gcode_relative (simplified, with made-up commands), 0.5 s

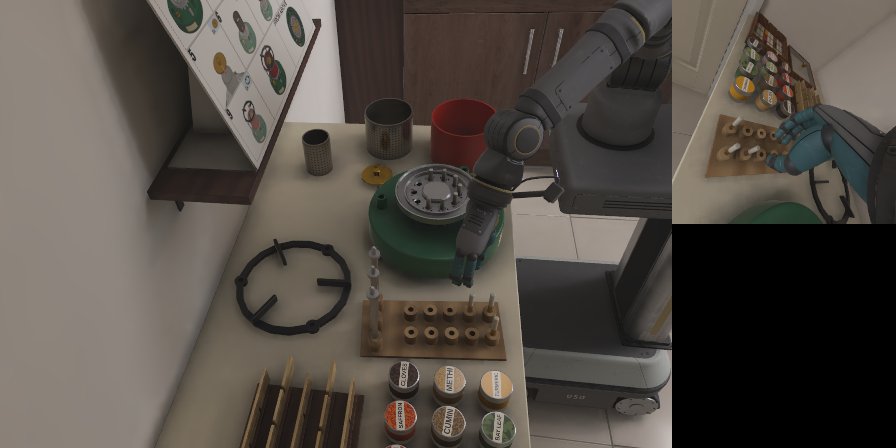R 361 459 115, 0 -1 -100, 50 87 -1, 24, tips 12 21 104, 20 57 105, 6 58 105. Base. Camera 427 1001 775, 17 -68 -71, -98 -16 -9

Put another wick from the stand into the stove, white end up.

G91 G1 X-1.7 Y2.3 Z-10.9 A0.0 B0.0 C0.0 S24.4
